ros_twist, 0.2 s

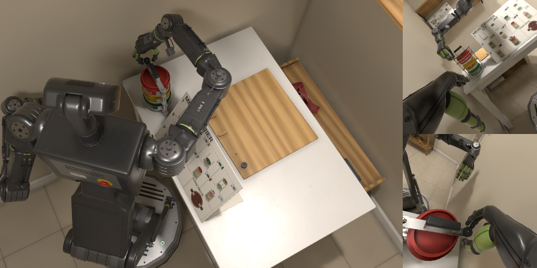R 498 8 228, 0 1 -100, -38 92 0, 31, tips 15 24 124, 24 70 126, 7 70 126, -10 41 64, -21 39 58. L 234 252 144, 21 -31 -93, -55 75 -37, 96, tips 15 12 123, 21 -106 124, 4 -106 125, -13 -107 122, -28 -104 102. Base. Camera -356 -372 1650, 39 6 -92, 24 -97 4

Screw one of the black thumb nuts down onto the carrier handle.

right_twist: {linear: {x: 0.004, y: 0.005, z: -0.005}, angular: {x: 0.00, y: 0.01, z: 2.08}}
right_gripper: {position: 0.031}
right_thumb: {thumb_x: 0.000, thumb_y: 0.000, thumb_z: 0.000}
right_index: {index_x: 0.000, index_y: 0.000, index_z: 0.000}
right_middle: {middle_x: 0.000, middle_y: 0.000, middle_z: 0.000}
right_ring: {ring_x: 0.000, ring_y: 0.000, ring_z: 0.006}
right_little: {little_x: 0.000, little_y: 0.000, little_z: 0.000}
left_twist: {linear: {x: 0.000, y: 0.000, z: 0.000}, angular: {x: 0.00, y: 0.00, z: 0.00}}
left_gripper: {position: 0.096}
left_thumb: {thumb_x: 0.000, thumb_y: 0.000, thumb_z: 0.000}
left_index: {index_x: 0.000, index_y: 0.000, index_z: 0.000}
left_middle: {middle_x: 0.000, middle_y: 0.000, middle_z: 0.000}
left_ring: {ring_x: 0.000, ring_y: 0.000, ring_z: 0.000}
left_little: {little_x: 0.000, little_y: 0.000, little_z: 0.000}
cmd_vel: {linear: {x: 0.000, y: 0.000}, angular: {z: 0.00}}
